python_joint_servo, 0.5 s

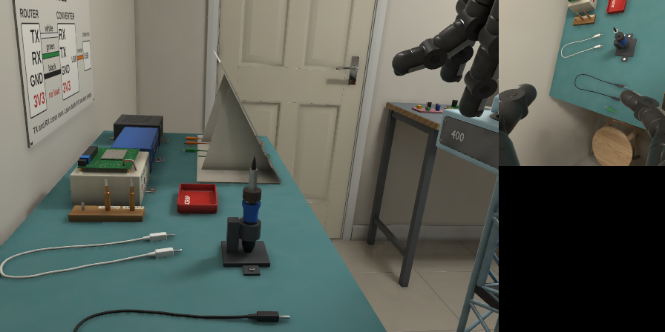R joints -42 9 9 119 127 -65 82, 539 264 1205, 55 -45 -71, -82 -11 -56, 106, tips 0 -70 176, 30 125 157, 0 60 178, -30 125 157. Torso joints 522. Camera 717 628 1186, -19 -93 -31, -98 18 6
arm.servo_j([-0.733, 0.153, 0.151, 2.080, 2.215, -1.135, 1.434])
arm.gripper.move(0.106)
arm.move_thumb(0.000, -0.070, 0.176)
arm.move_index(0.030, 0.125, 0.157)
arm.move_middle(0.000, 0.060, 0.178)
arm.move_ring(-0.030, 0.125, 0.157)
torso.move(0.522)

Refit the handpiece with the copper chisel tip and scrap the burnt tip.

arm.servo_j([-0.600, 0.110, 0.070, 2.145, 2.364, -0.918, 1.523])
arm.gripper.move(0.074)
arm.move_thumb(0.000, -0.053, 0.176)
arm.move_middle(0.000, 0.045, 0.178)
